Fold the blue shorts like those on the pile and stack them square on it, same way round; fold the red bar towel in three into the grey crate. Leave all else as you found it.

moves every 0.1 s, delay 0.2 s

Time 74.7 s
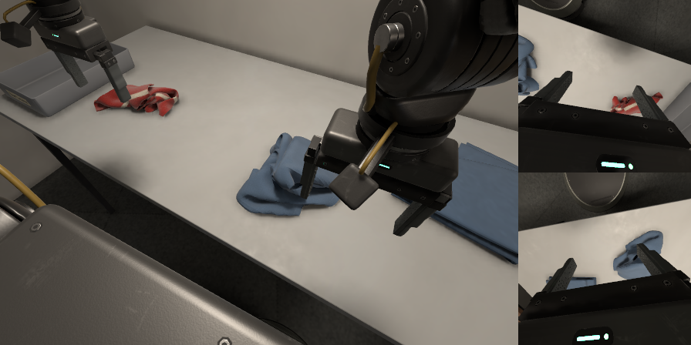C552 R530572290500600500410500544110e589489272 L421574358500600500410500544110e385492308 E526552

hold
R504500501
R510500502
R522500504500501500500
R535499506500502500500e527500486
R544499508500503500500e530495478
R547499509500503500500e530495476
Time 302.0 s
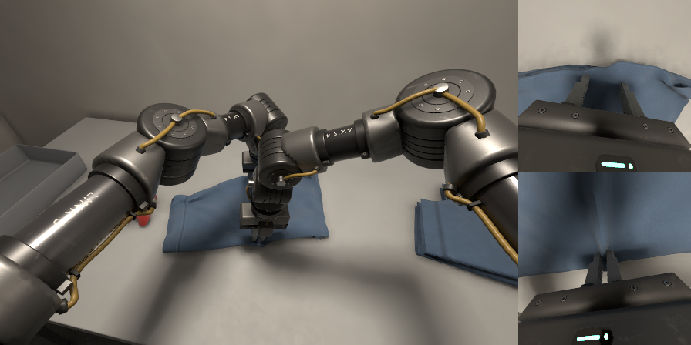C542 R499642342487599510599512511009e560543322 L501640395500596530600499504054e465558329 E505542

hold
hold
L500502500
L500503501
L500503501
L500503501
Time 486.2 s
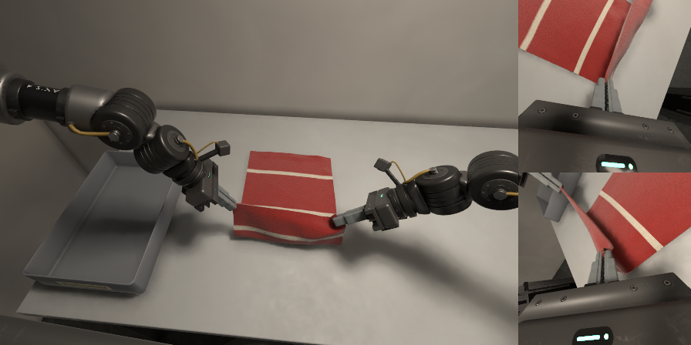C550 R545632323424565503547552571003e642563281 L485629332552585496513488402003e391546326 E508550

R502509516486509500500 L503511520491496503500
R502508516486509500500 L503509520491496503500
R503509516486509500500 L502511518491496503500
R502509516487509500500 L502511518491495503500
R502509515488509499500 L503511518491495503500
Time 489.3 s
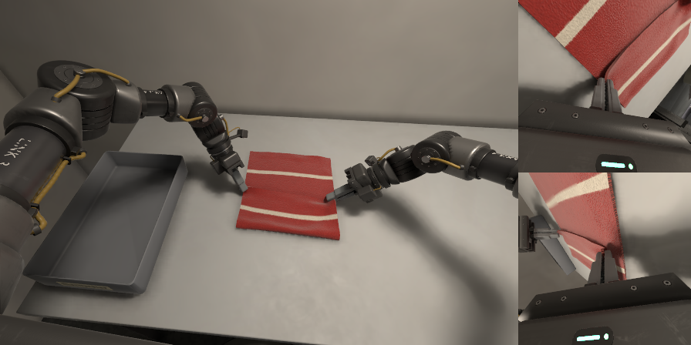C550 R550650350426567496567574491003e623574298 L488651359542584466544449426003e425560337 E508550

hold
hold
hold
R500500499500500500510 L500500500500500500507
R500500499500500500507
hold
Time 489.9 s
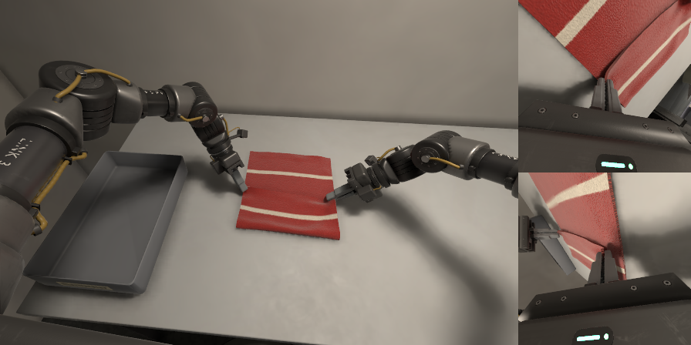C550 R550650350426567496567574491003e623573298 L488651359542584465544448427003e425560337 E508550

hold
R500500500500500500509 L500500499500500500510
hold
hold
hold
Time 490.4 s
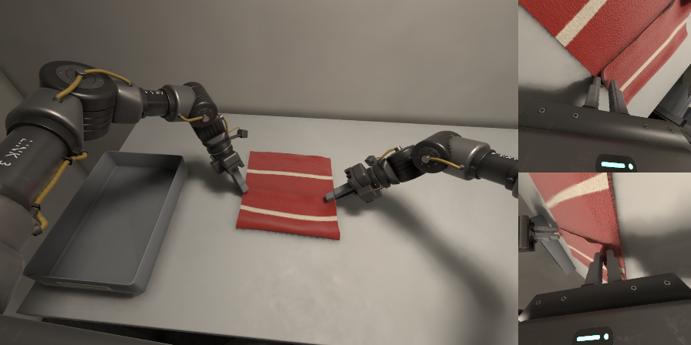C550 R550650350426567496567574491013e623574298 L488652359542584465544448427020e425560337 E508550

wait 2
R504499499 L498498502
R509498499 L495497504
R517497498 L492495508
R522497498 L490494510
R521496498 L491492513501500499500
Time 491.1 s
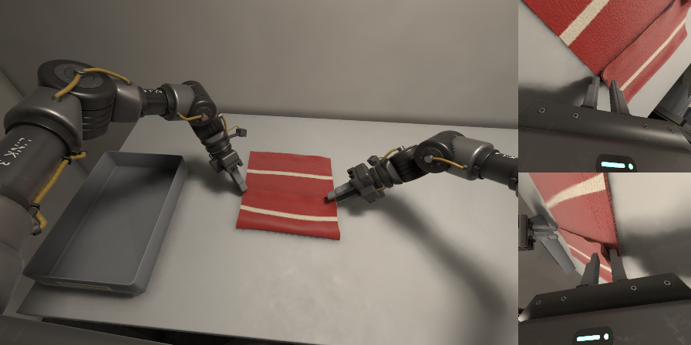C550 R553650350426567496567574491020e625573297 L487651360542584465544448427020e425559337 E508550

R516494500501500500506 L493491513501499500506
R511492503503499499500 L496491515502499500500
R507491506505498497511 L499490515503499501511
R505489511508496495500e500483503 L500488517505499502500
R504487516510495494504 L501487517506499503505
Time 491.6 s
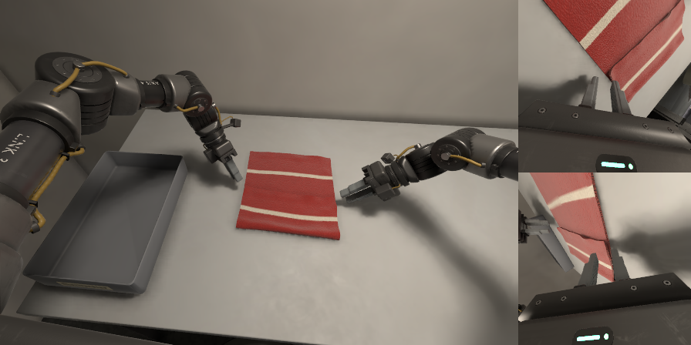C550 R561647350427568498568573495031e628569295 L483646368542585468545450426031e426556337 E508550

R504486520512494492500 L500488518507498503500
R504487522514493491505 L500488519507498503505
R505489524514492490500 L499490519508498503500
R504490524513491489504 L500491519508498503503
R503493524512492490500 L500494518508498502500
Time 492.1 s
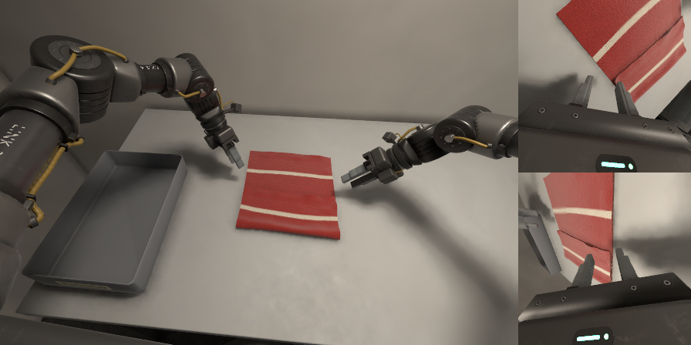C550 R563640360437577506577562518040e625559299 L484640377538590480549462422041e428550338 E508550

R502496523511492490500 L500497518507498502500
R502500521509493490500 L501500517507498502500
R500500521508493490500 L504500517507498502500
R498502520507493491500 L504502517506498502500
R496502522507493491500 L506502517506498502500
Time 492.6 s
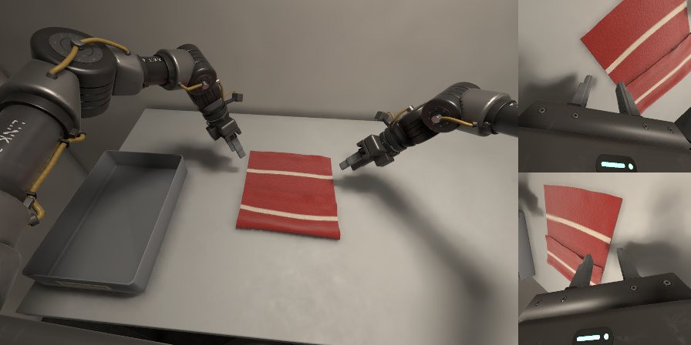C550 R564638371448585512582544537044e618554305 L484638385536593492553472420044e430549338 E508550

R495504522506493490500 L507504517506498502500
R494505522506493490500 L509505517506498502500
R492506522506493490500 L510506516506498502500
R491507523505494490500 L511506516506498502500
R491508523504494490500 L512508516506498501500
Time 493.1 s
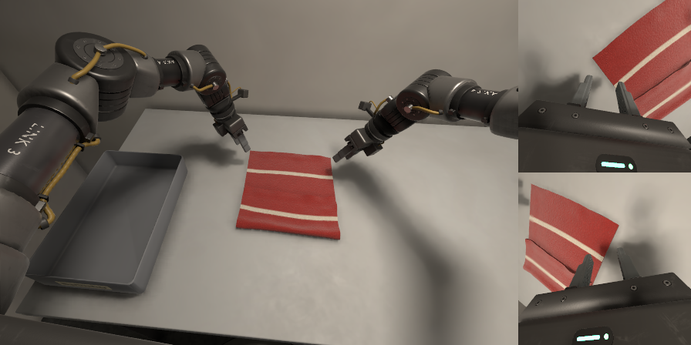C550 R561640383462591517581524553044e602552313 L488640395532595503557484419044e438551338 E508550

R491508522504494490500 L510509515505498501500
R492507516503495492500 L508508511504499501500
R494505511502497495500 L506505508503499501500
R498503505
hold
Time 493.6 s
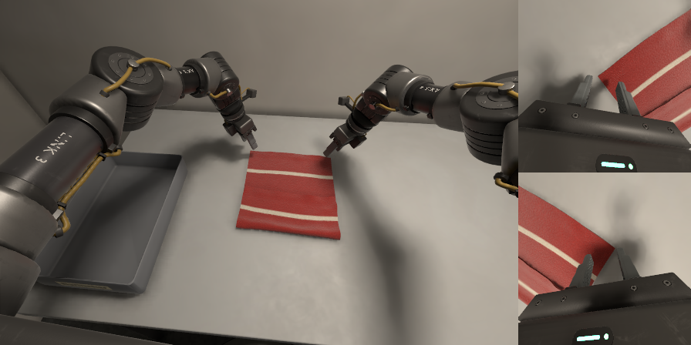C550 R558644392474595519579510561044e586554318 L492644401530595511559491420044e446555337 E508550

hold
hold
R500504500 L500504500
R500509501 L501509500
R500512501 L501513499
R500512501 L501512500
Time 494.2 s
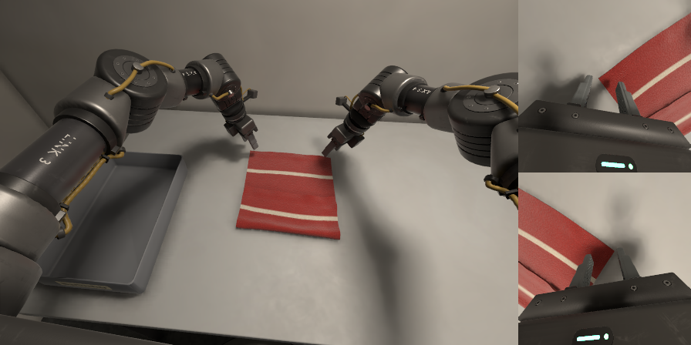C550 R557645393474595519579509561044e583557319 L493645402530595512560491420044e448558337 E508550

R500512500 L500512500
R500511500 L501511499
R500507500501500499500
hold
L500500500
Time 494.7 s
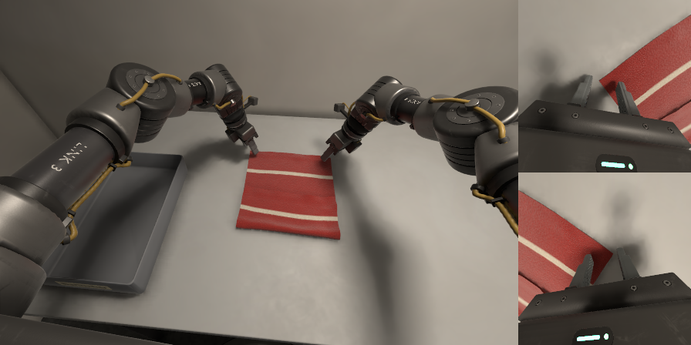C550 R557651393474595519579509561044e580561319 L493651401530595512559491420044e450562337 E508550

hold
hold
R500500500
R500502500 L501502500
R499503500 L501503500
R499503500 L501503500
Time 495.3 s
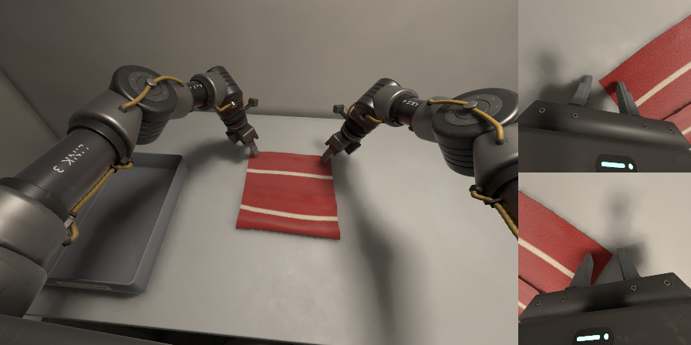C550 R557652394475595520579508561044e581561319 L493652401530595512560491420044e450562337 E508550

R499503501 L500502501
R500503501 L501503501
R499503501 L501503500
R499503500 L501503500
R498502500500500500494 L501503500501500500494
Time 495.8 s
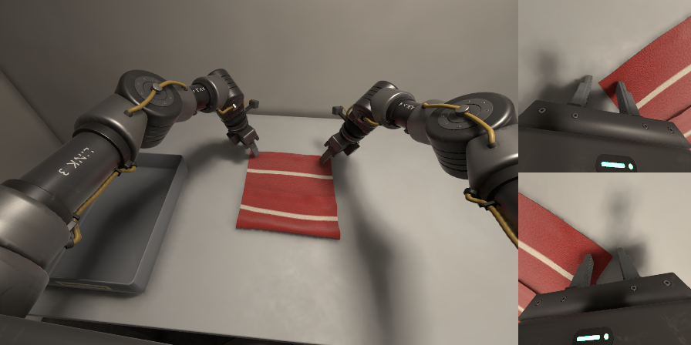C550 R557653394475595520579508561044e579563319 L494653402530595512559491420044e452564336 E508550

R498501499 L502503499
R498500499500500500488 L502502498500500500488
R498500498 L502502497
R498500498500500500490 L502501498500500500490
R497501499500500500490 L502502498500501500490
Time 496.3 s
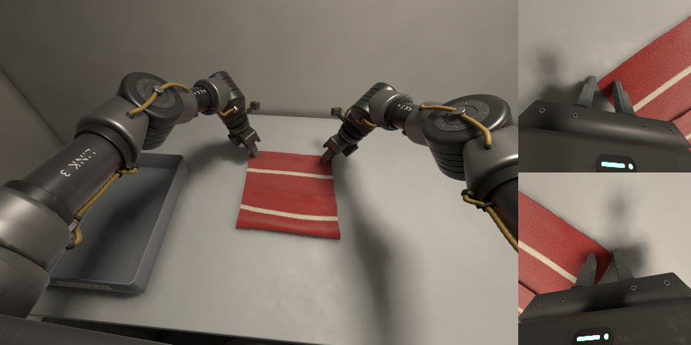C550 R556654394475595520579508561032e579563319 L495654401530595512559492420032e452565336 E508550

R498502499500500500495 L501503498500500500496
R497503499 L502503497
R498504499500500500494 L502503497500500500492
R497504499 L502503498
R498503499499500500496 L501503499500500500497
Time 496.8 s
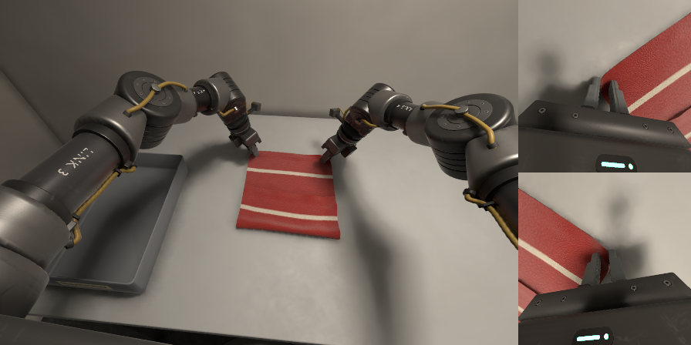C550 R554654393475595520579508561011e579563320 L496654400530595512559492420010e451564337 E508550

R497503498 L501503498
R498504498 L501504498500500501495
R497504498 L501504498
L501504498
L501503499499500500500
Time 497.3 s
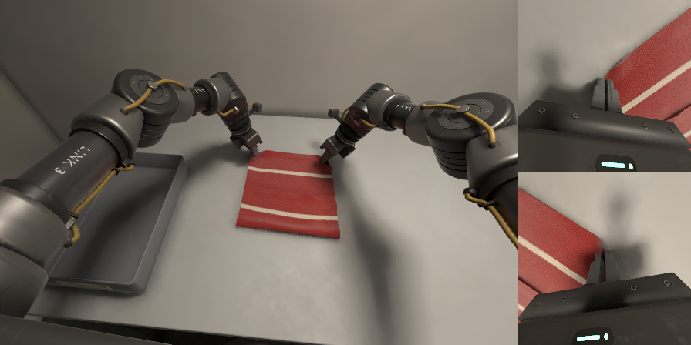C550 R553654393475595520579508561006e579563320 L497654399530595513559492420003e450564337 E508550

R499504499
L500504500
hold
hold
R499501499500499500500 L500500499500501500500
R499496497501498500500 L500496497501501500500
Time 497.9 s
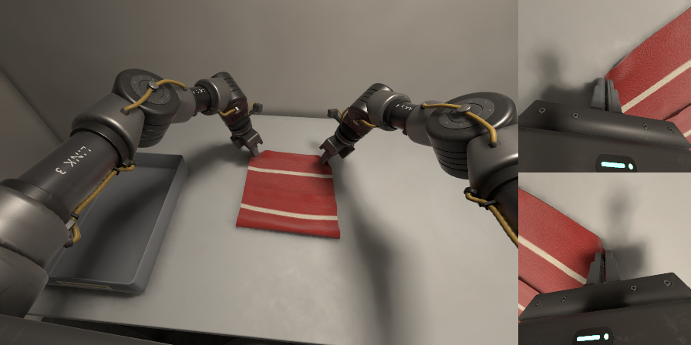C550 R553654392475595520579508561006e579563320 L497654399530595512559492420003e450564337 E508550

R499488494502497500500 L499488495502503500500
R500480491503496500500 L499480493503504500500
R500476488503494500500 L498475490504506500500
R499476486504492499500 L498476487504507500500
R499477485505491499500 L498477486505509500500
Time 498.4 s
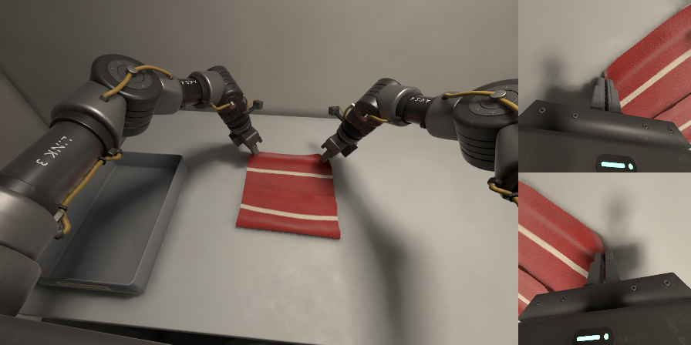C550 R553648389474594522575506566006e588555318 L496648396531594514554495416003e442556338 E508550

R498478484505490498500 L497478485505511500500
R498478482505488498500 L497478482506512500500
R498479481506486498500 L498480480506513500500
R499482479507486498500 L497482479507514501500
R498486478507486497500 L497485479507514501500
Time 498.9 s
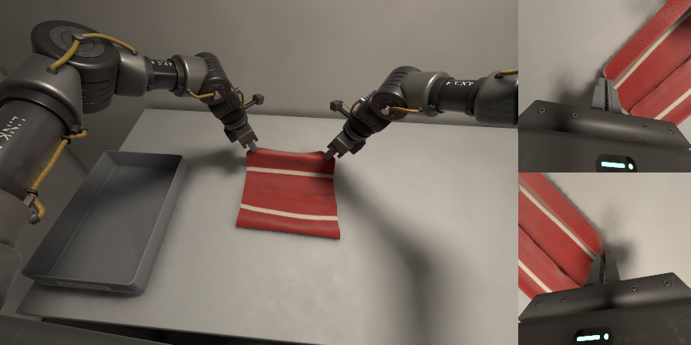C550 R552636380472592526561496579006e600543314 L495636387534592518538504408003e429545338 E508550

R498489477506486497500 L498489477507514501500
R497491477506486497500 L498491476507514501500
R498492475506486496500e520495489 L496492475508515502500
R498493473507485496500e519495489 L496492474508515502500
R498494473507485496500e516494490 L497494473508515502500
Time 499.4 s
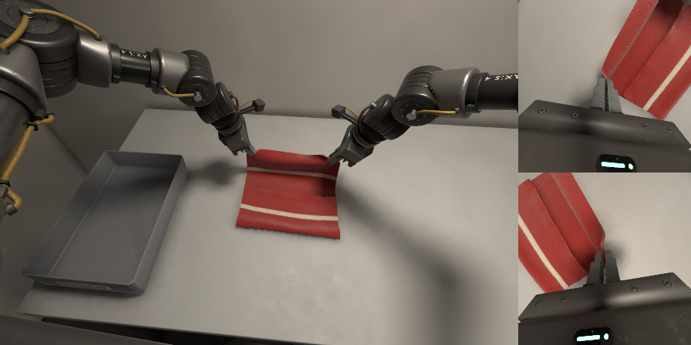C550 R551631370470591529541485590006e607536310 L494631377536591521516516403003e422539336 E508550

R498496473507485496500 L498496473508515502500
R497498474508485496500e516500490 L497499474508515502500
R497501475508486496500e516507491 L497501475508515502500
R498505475508486495500e514509492 L497505475509515502500e486507498
R497508475508486495500e510507494 L498508475510514502500e487511499
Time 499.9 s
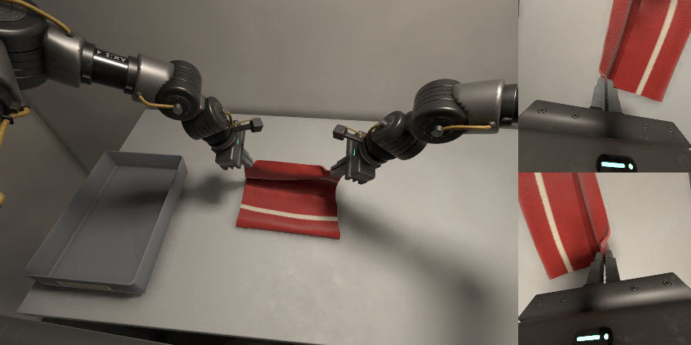C550 R550629355469589534513468594006e618536304 L493629362539589524487532406003e414534334 E508550

R497511475508485495500e508507496 L497511475510514503500e490512499
R496511476508485495500e508509496 L497511476509514503500e495509500
R498512476508486495500e510516495 L497512476509514503500
R498513477508487495500e512523494 L498512477509514503500
R498514477508487495500 L498514477509514502500e492520500
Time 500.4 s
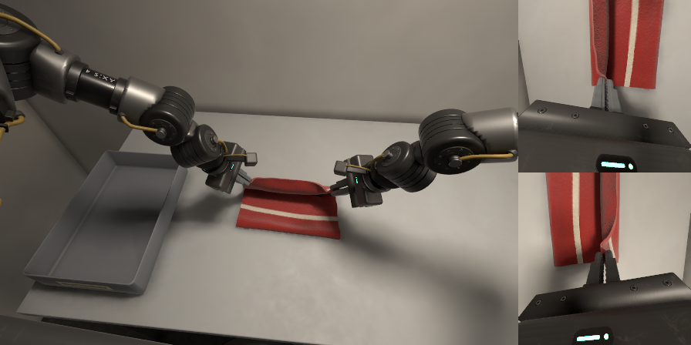C550 R548634343467586539486455588006e623541301 L491634350542586529463545419003e410539333 E508550

R497514479507487496500 L497515478508513502500e487529499
R497516479507487496500 L497516479508513502500
R497517480507488495500 L497517480508513503500
R498518481507489495500 L498518482508511503500
R499517483506490495500 L499517483507509503500
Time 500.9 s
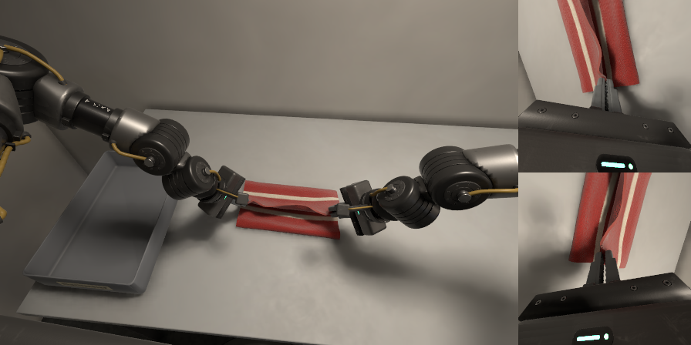C550 R547642332465583542463446575006e627551298 L490642339545583532444554437003e406551333 E508550

R500513487504493496500 L499513488505507502500
R499508492503496498500 L499508492503505502500
R499504496501498499500 L499504496502502501500
hold
hold
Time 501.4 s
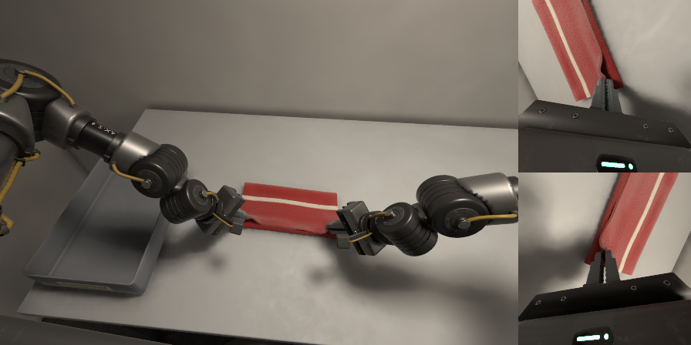C550 R547648326465582544452443567006e628558297 L490648334546583533436556448003e405557333 E508550

hold
R500501499 L500501499
R500502498501500500500 L500502497
R501502497 L499502496
R500501497 L499502496500501500500
R500500498
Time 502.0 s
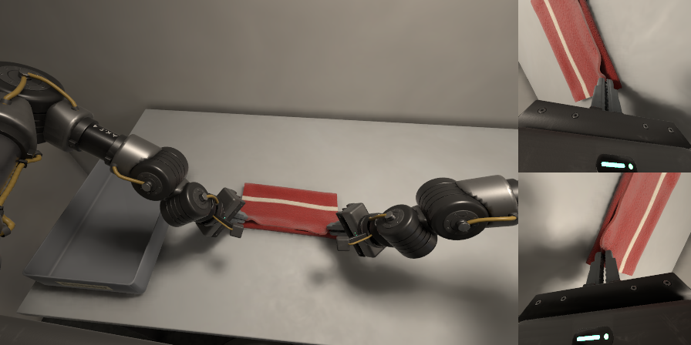C550 R547649325465582545451443567006e628559297 L490648333546582534436557448003e405558333 E508550

hold
hold
hold
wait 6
R500500500500500500505 L500500500500500500510
L500500500500500500508
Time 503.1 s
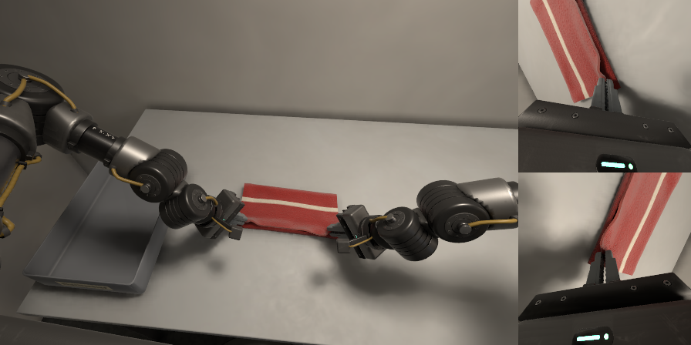C550 R547649325465582545452443566006e629560296 L489649332546582533435557449003e405559332 E508550

hold
hold
R500500499500500500511 L500500500500500500511
hold
hold
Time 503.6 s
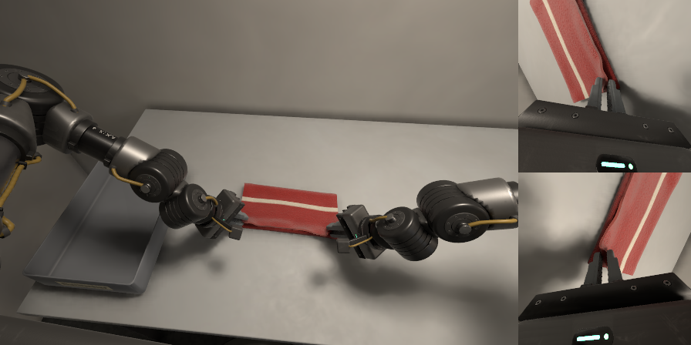C550 R547649325465582545452443567022e629560296 L489649332546582533435557449011e405559332 E508550

hold
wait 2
R502499498 L498499498
R504499495500500501500 L495499495
R507498490499501501500 L491498492499499499500
R509497487 L488497490
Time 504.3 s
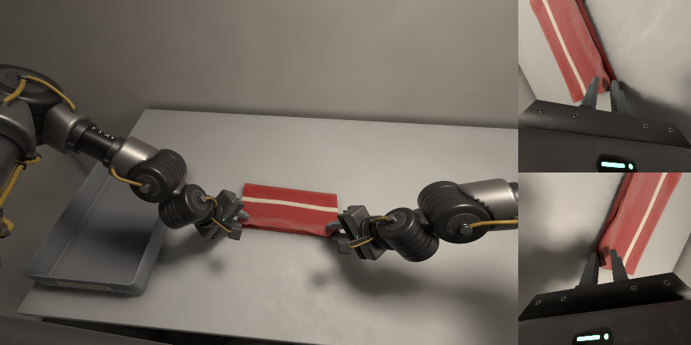C550 R548649324464582545452443567022e630560295 L488649331546582533435557449022e404559332 E508550

R509495488498502501500e513503486 L487495491498498499500
R509495491497503502500 L487495494497497499500
R508494495496505503500 L490493497496495499500e488497495
R508492499495506503500 L492492500494494499500e490495496
R507490501493509504500 L493490501492491498500
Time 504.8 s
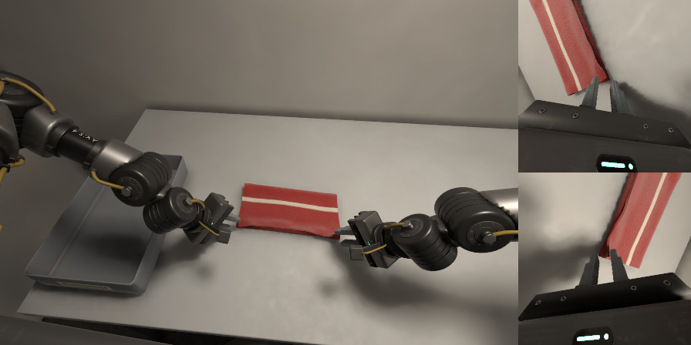C550 R552647319464583543457445571022e636560289 L482646328546583532439556443022e397559329 E508550

R507489502491511504500 L493489503491488498500
R506489501490514505500 L494489504490486498500
R506489502490515505500 L495489504489486498500
R505490502490515505500 L496490504488485498500
R503491503490515505503 L497491504489485498503
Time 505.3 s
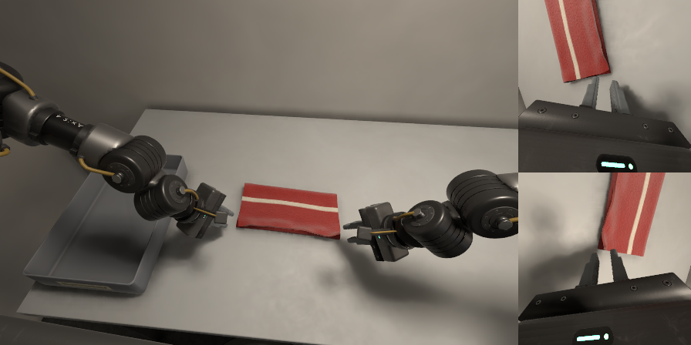C550 R555642319465586538475453584022e636553289 L479641329543586528453548426022e395553329 E508550

R501493503491515504500 L498494504490485499500
R501496503491514504505 L499496504491486499505
R500497503492513503500 L500497504491486499500
R500498503492513503503 L501497504491486499503e506491502
R499497504492514503500 L501497505492487499500e507489502
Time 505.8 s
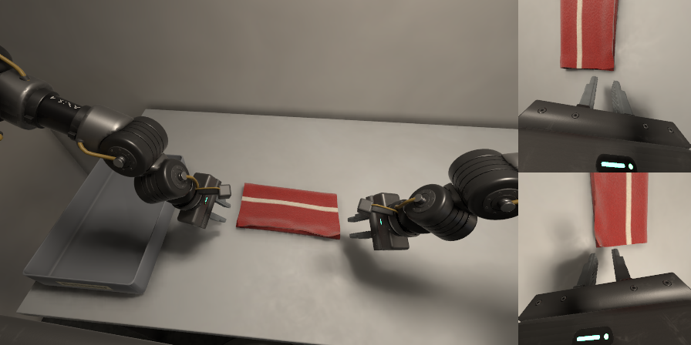C550 R557638321468589532503468595027e634546292 L478638331539589522478533408027e398545329 E508550

R500498506493514503503 L501498505492487499503
R500498506493513503500 L502498505492486499500
R500498506493513503503e494492505 L502498506492486499503
R500498506493514503500 L503498506493486499500
R499498506493514502503 L502499505493487500503
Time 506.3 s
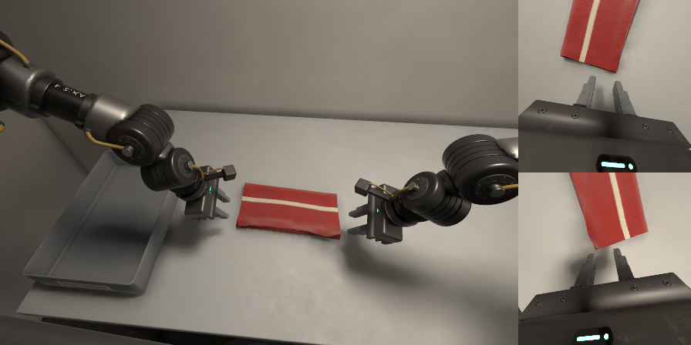C550 R556637324470591527528481594036e631542294 L479637334536592518502519402036e401541331 E508550

R499498506493514502500 L502499506493486500500
R499499506493514502503 L503498506492486500503
R499499506493514502500 L503499506493486500500
R499499507493514502503 L503499505493486500503
R499499507493514502500 L503499505493486500500
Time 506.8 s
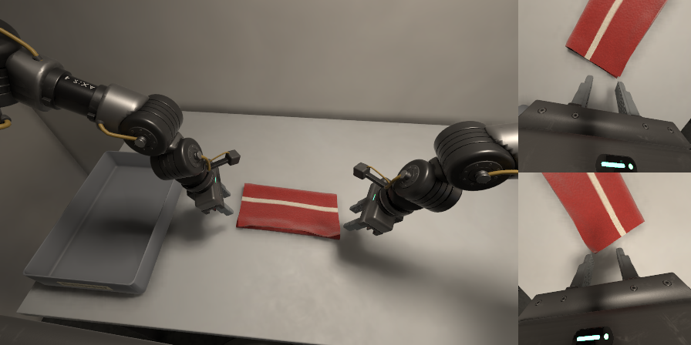C550 R556636327472593523549493587042e628541297 L480636337533593515524507403042e404540332 E508550

R499499507494514502503 L503499505493486500503
R499500506494514502500 L503500505494486500500
R499500505494514502500 L503500505494486500500e508498502
R499500505493514502500 L503500505494486500500e508497502
R499500505493514501500 L503500505493486500500
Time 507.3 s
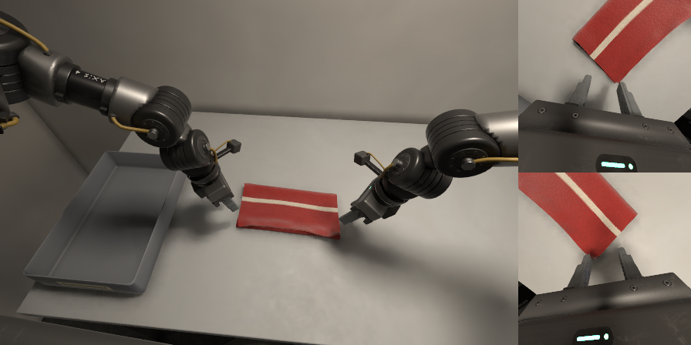C550 R555636330474595518571506571048e624540300 L482636340529595511549495413048e408539333 E508550

R498501505494515501500e492497506 L502501504493486500500
R498502505494515501500 L502502504494486501500
R498502505494514501500 L502502504494486501500
R499502505494514501500 L503502504494486501500
R499503505494515501500 L504502504494486501500
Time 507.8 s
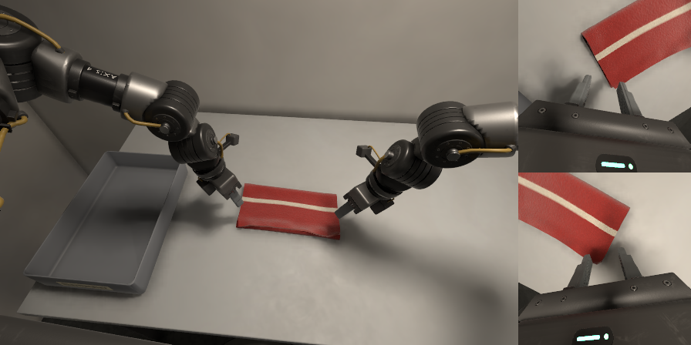C550 R555637333476596513586514549048e621540302 L483637342526596507569486429048e412539334 E508550

R498503505494515501500 L504503504494486501500
R498504504494514501500 L503504505494486501500
R498504505494514501500 L503504504494486501500
R498504504494515500500 L503504504495486501500
R498504504494515500500 L503505503495486501500
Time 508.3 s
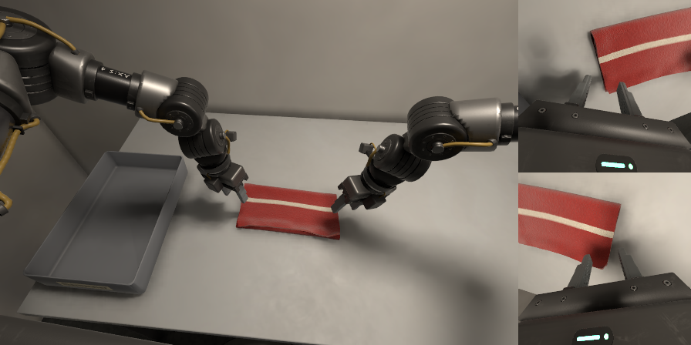C550 R554639335477597509595520524048e618542304 L485639344524597503585481451048e415541335 E508550

R498505504494514500500 L503505504495486501500
R497505505495514500500 L503505504495486501500
R497505505495514500500 L504505503495487502500e509503502
R498505504495514500500e494503504 L503505503495488502500e509502502
R499504503496510500500e493500504 L503504502496491501500
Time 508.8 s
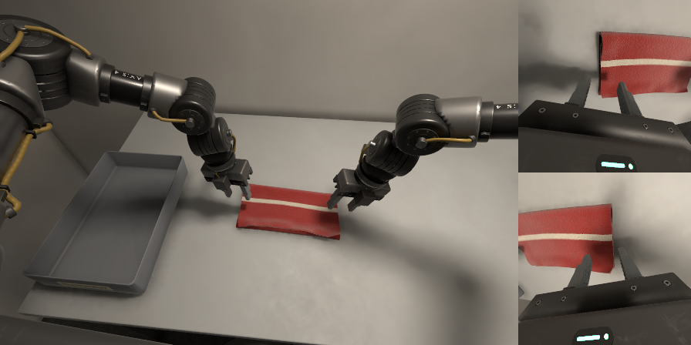C550 R553641338479598505598521496048e614544307 L487641346521598499595479475048e418544336 E508550

R499502502498506500500e497500502 L501503502498494501500
R499502500499503500500 L500502500499497500500
hold
hold
hold
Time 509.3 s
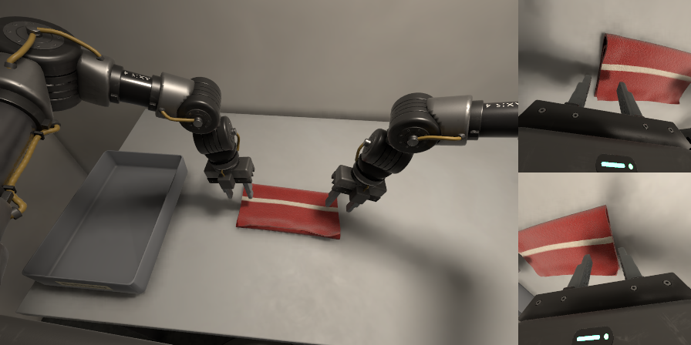C550 R552642339480598503597521485048e613545308 L487642347520598497597479485048e420545336 E508550

R500502500 L501502500
R500506500 L501505500
R501511500 L501510500
R501514500500500501500 L501514501500500499500
R501515500 L501516500
R501515500500500501500 L501515500500500499500
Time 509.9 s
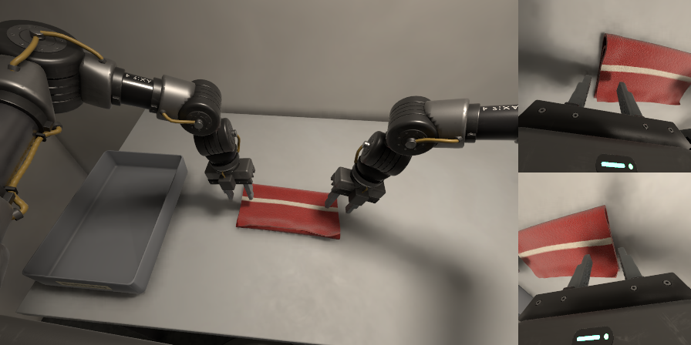C550 R552644339480598503597521485048e612546308 L488644347521598497597479485048e421546337 E508550

R500511501 L501512500
R500508500 L500508500
R500504500 L500504500
hold
L500500500
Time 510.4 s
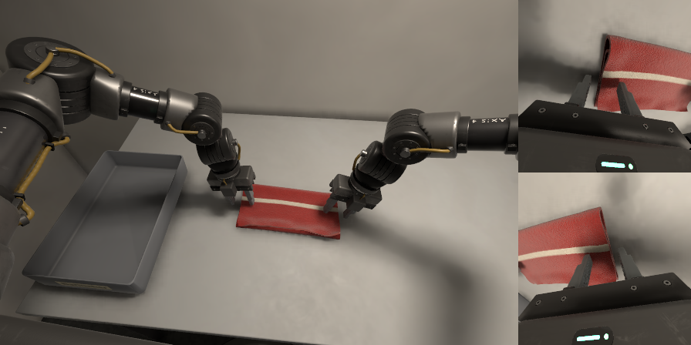C550 R552651339478598503596522485048e612552308 L488651347522598497596478485048e421552337 E508550

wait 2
L500500500
R499501500 L500501500
R499502500 L501502500
R499503500 L501503500
R499503500 L501503500
R499503500 L500503500
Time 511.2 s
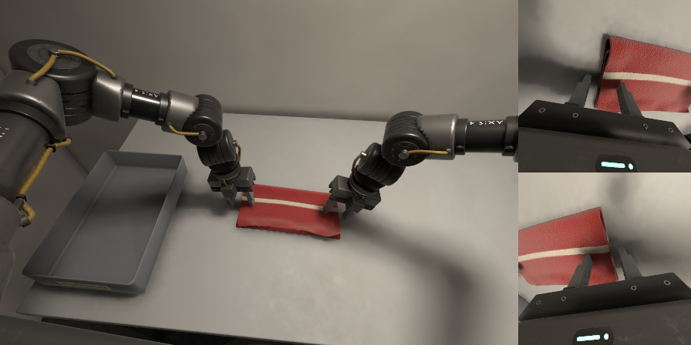C550 R552652339478598503596522485048e612552309 L488652347522598497596478485048e421552337 E508550

R499503500 L500502499
L501502499
R499502500500500501493 L501502500500500500494
R498501500 L502501500
R498501500500500500487 L502500500500500500487
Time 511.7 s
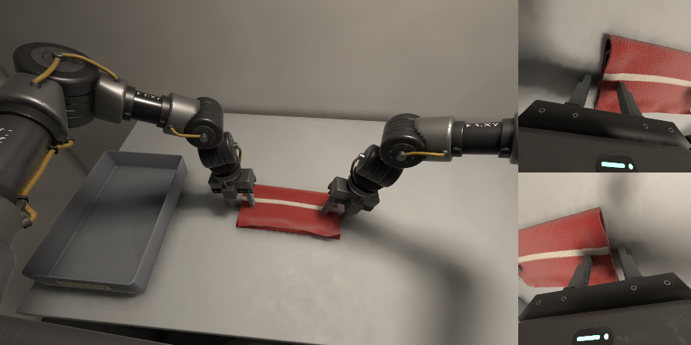C550 R552653339478597503596522485048e612553309 L489653347522598497596478485048e422554337 E508550

R497500500 L503500499
R498500500500500500490 L502500499500500500493
R497500500500500500490 L503500499
R497501500500500500493 L503500500500500500490
R497502501 L503501500500500500490
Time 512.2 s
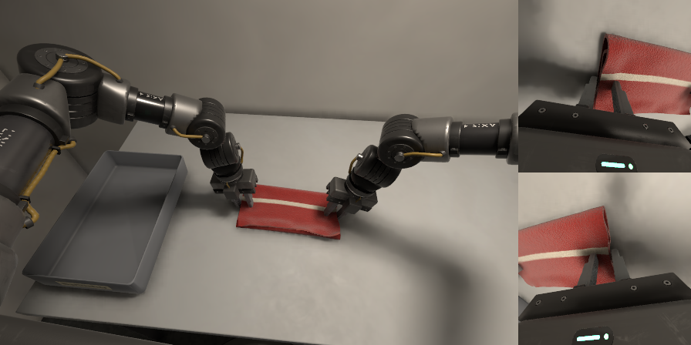C550 R551653339478597503596522485025e611554309 L490653347522598497596478485028e423554337 E508550

R497502501500500500491 L503502500500500500493
R497502501 L503502499
R497502500500500500494 L502502499500500500496
R497502500 L502502500
R497503500500500500495 L502502500
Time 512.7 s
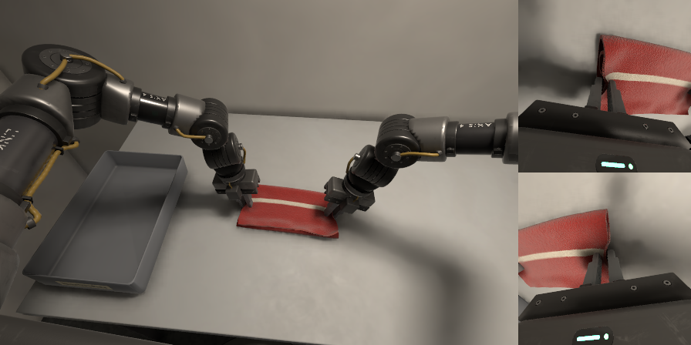C550 R549653340478597503596523485009e610554310 L491653347522597497596478485007e424554338 E508550

R497503500500500500495 L503502500
R498504500 L503503500
R499504500
R500503499 L500502500
hold
